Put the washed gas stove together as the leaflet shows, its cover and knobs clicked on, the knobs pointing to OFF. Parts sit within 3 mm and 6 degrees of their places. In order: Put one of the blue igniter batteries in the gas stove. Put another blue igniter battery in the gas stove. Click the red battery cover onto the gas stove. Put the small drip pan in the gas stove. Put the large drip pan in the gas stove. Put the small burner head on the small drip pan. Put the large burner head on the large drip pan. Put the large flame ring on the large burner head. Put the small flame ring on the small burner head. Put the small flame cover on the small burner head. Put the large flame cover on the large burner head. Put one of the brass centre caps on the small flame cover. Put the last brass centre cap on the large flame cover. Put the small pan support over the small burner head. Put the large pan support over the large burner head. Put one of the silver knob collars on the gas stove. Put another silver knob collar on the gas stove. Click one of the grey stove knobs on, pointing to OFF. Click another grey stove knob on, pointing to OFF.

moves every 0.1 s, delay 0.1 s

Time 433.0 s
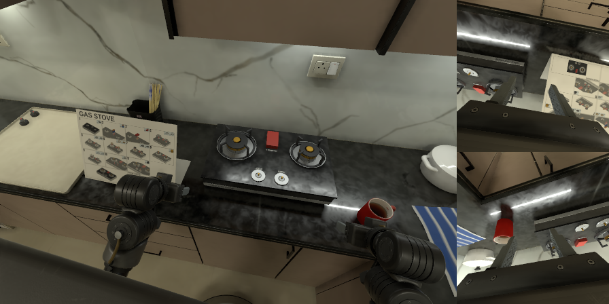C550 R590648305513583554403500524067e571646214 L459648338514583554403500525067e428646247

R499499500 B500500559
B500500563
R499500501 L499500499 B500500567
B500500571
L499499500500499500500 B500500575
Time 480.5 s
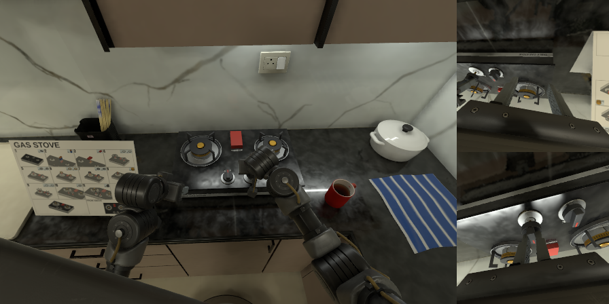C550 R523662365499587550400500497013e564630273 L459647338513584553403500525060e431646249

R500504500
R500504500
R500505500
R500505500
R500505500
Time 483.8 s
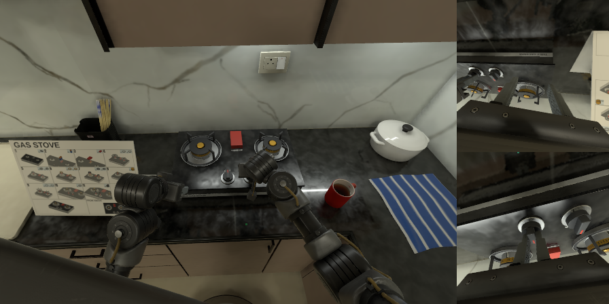C550 R523666365499586551400500497024e565630273 L459647338513583554403500525060e431646249

R500498500499500500535
R501489500
R503479498500500500500
R513475488501502500500
R526479476501505499500
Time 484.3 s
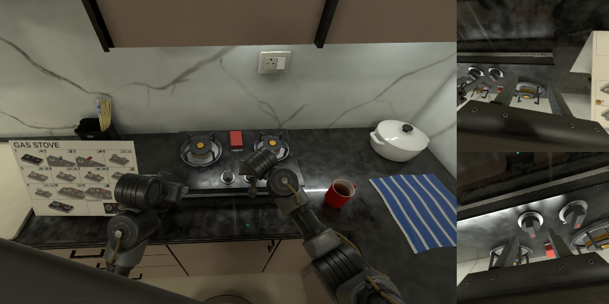C550 R524660365499587550400500497060e564630272 L459647338513583553403500525060e431646248

R539486465501506499500
R547491459501506500500
R549494457501506500500
R548495456501506499500
R548495456501506499500
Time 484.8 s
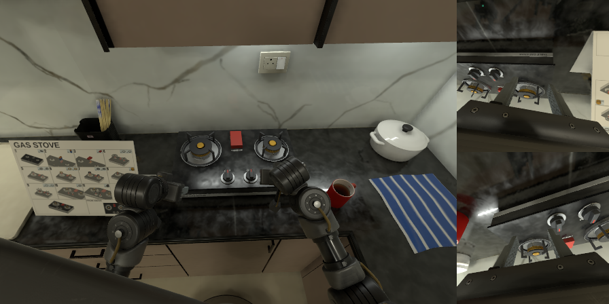C550 R542653348503586552400500506060e572638257 L459647338513583553403500525060e431646249

R548495456501506499500
R548494456501506499500e506511453 L500500500
R548494456501506499500e499509452
R548495457501506500500e494507453
R546495458501505500500e492505457
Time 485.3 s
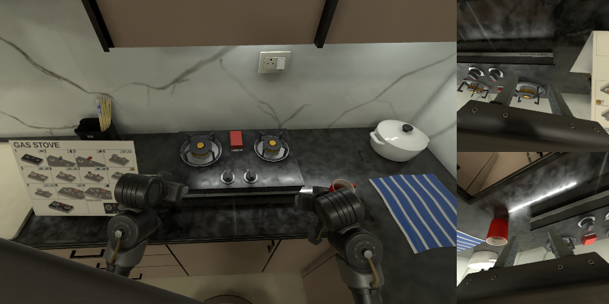C550 R569650324510584553401500517060e576645228 L459647338513583553403500525060e431646249

R541495462500504500500e490503464
R536496468500504499500e490501472
R529497475501504499500e493500479
R522498481e495500485
R513499489
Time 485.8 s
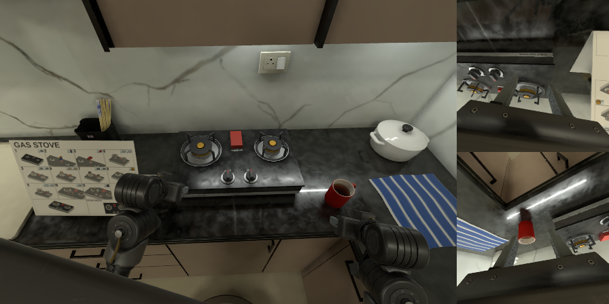C550 R588647307513584553403500524060e570646215 L459647338513583553403500525060e431646249

R505500496
hold
hold
hold
hold
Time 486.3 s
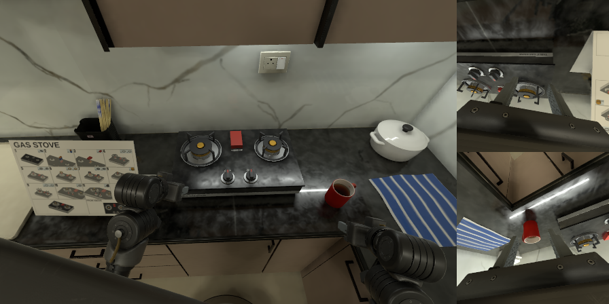C550 R590647305513583553403500524060e570646214 L459647338513583553403500525060e431646249

hold
hold
hold
hold
hold
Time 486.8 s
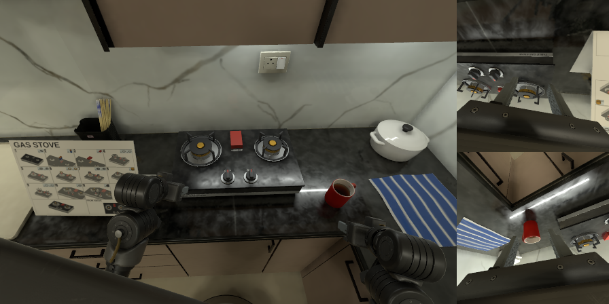C550 R590647305513583553403500524060e570646214 L459647338513583553403500525060e431646249

hold
hold
hold
hold
hold
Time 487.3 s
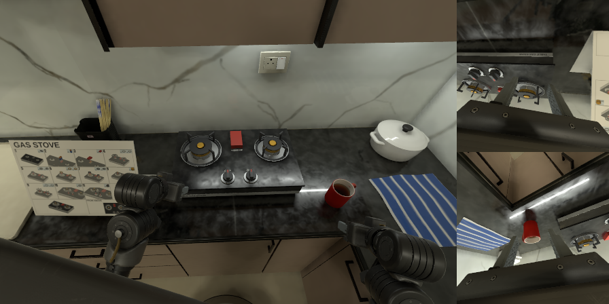C550 R590647305513583553403500524060e570646214 L459647338513583553403500525060e431646249

done
